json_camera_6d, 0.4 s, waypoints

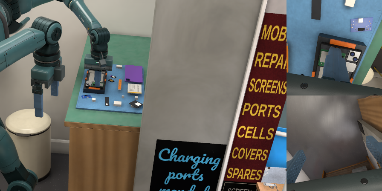R -266 17 1191, -10 87 48, 16 -47 87, 110. L -189 -50 1775, -11 87 49, -99 -9 -6, 0. Base. Camera 880, 10 -87 -48
{"right": {"position": [-0.266, 0.017, 1.191], "rotation": [-0.982, -0.165, 0.091, 0.159, -0.467, 0.870], "gripper": 0.110}, "left": {"position": [-0.189, -0.050, 1.775], "rotation": [0.013, 0.492, -0.871, -0.994, -0.087, -0.064], "gripper": 0.000}, "base": [0.000, 0.000, 0.000]}

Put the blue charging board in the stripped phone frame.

{"right": {"position": [-0.266, 0.017, 1.191], "rotation": [-0.982, -0.166, 0.091, 0.159, -0.466, 0.870], "gripper": 0.110}, "left": {"position": [-0.213, -0.055, 1.737], "rotation": [0.215, 0.497, -0.840, -0.971, 0.015, -0.240], "gripper": 0.014}, "base": [0.000, 0.000, 0.000]}
